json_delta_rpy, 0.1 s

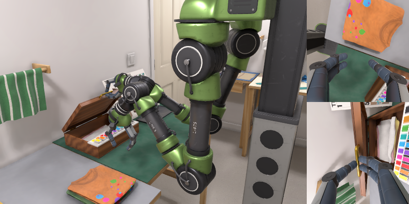R 649 8 282, 84 1 -53, -53 0 -84, 2, tips 0 -10 145, 12 10 147, -12 10 146. L 394 217 162, 0 0 -100, 96 26 0, 49, tips 0 34 145, 12 -32 146, -12 -33 147. Base. Camera -173 839 640, 52 -78 -34, -84 -55 -2

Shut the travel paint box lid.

{"right": {"position": {"x": -2.3, "y": -0.2, "z": -2.7}, "rotation": {"roll": 0.0, "pitch": 0.3, "yaw": 0.1}, "grip": 0.00}, "left": {"grip": 0.40}}
